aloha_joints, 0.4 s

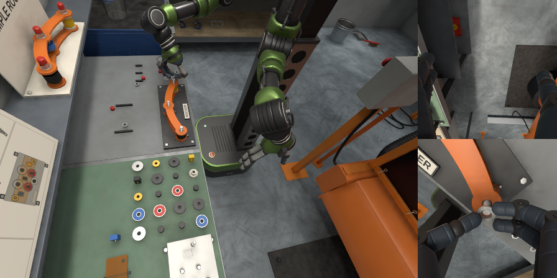R joints -32 12 79 39 -103 75, 410 70 89, -2 1 -100, 79 -62 -2, 12, tips 0 -15 129, 12 14 130, -12 13 130. L joints 64 -8 109 -40 -108 -77, 161 540 130, 3 8 -100, -100 7 -2, 126, tips 0 75 145, 12 -74 147, -12 -74 147. Torso joints 825. Base. Camera 465 762 702, -21 -50 -84, -97 20 12
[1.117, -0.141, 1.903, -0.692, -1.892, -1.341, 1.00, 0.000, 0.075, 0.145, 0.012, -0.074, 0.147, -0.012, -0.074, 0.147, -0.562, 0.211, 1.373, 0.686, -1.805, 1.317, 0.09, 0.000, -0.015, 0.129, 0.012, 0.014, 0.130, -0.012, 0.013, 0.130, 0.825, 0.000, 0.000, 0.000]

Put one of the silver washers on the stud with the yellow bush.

[1.117, -0.141, 1.903, -0.692, -1.892, -1.341, 1.00, 0.000, 0.075, 0.145, 0.012, -0.074, 0.147, -0.012, -0.074, 0.147, -0.559, 0.215, 1.339, 0.688, -1.782, 1.293, 0.00, 0.000, -0.011, 0.127, 0.012, 0.010, 0.129, -0.012, 0.010, 0.131, 0.825, 0.000, 0.000, 0.000]
